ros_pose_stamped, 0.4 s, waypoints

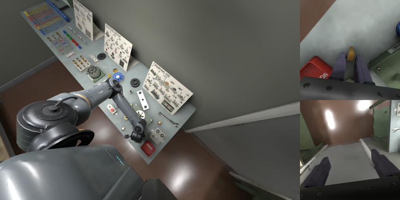R 355 -504 611, 0 0 -100, 0 100 0, 94. L 155 111 31, 1 0 -100, 80 60 1, 23. Base. Head 45 69. Camera 200 39 931, 26 26 -93, 71 -71 0
right_pose: {position: {x: 0.3551, y: -0.5038, z: 0.6109}, orientation: {x: 0.000, y: 1.000, z: 0.000, w: 0.000}}
right_gripper: {position: 0.0940}
left_pose: {position: {x: 0.1550, y: 0.1111, z: 0.0309}, orientation: {x: 0.449, y: 0.893, z: 0.002, w: 0.003}}
left_gripper: {position: 0.0228}
base: {forward: 0.0000, left: 0.0000, turn_left: 0.000}
head: {pan: 0.784, tilt: 1.200}

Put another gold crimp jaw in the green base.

right_pose: {position: {x: 0.3552, y: -0.5038, z: 0.6109}, orientation: {x: 0.000, y: 1.000, z: 0.000, w: 0.000}}
left_pose: {position: {x: 0.1550, y: 0.1113, z: 0.0304}, orientation: {x: 0.450, y: 0.893, z: 0.001, w: 0.003}}
left_gripper: {position: 0.0000}
base: {forward: -0.0001, left: -0.0001, turn_left: 0.000}
head: {pan: 0.781, tilt: 1.200}
